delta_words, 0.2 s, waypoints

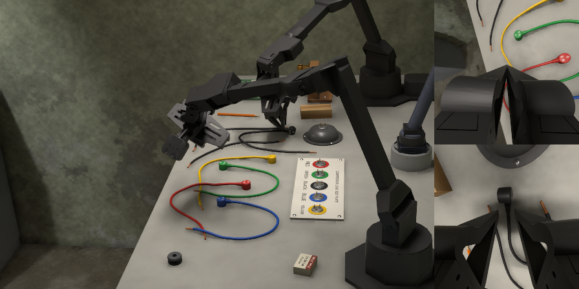R 128 827 1856, 18 96 21, -24 25 -94, 22. L -86 741 1569, -2 81 58, 80 36 -48, 0. Camera 1659, -3 43 90, 100 6 0

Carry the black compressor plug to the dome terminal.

R left 2 up 3 near 3 tipaway 6 tipright 1 close 1 L right 0 tipaway 0
